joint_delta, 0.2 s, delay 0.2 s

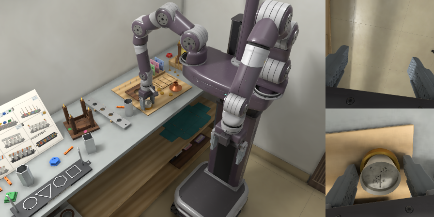R joints 78 58 50 79 -1 -8 12, 118 -457 26, 0 0 -100, 100 0 0, 71. L joints 3 13 28 110 0 29 -3, 389 207 332, 0 0 -100, 0 100 0, 94. Torso joints 899. Base. Camera 1034 479 1108, -57 -51 -65, -66 75 -1

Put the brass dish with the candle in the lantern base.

R499500500500503501498460 B500500500
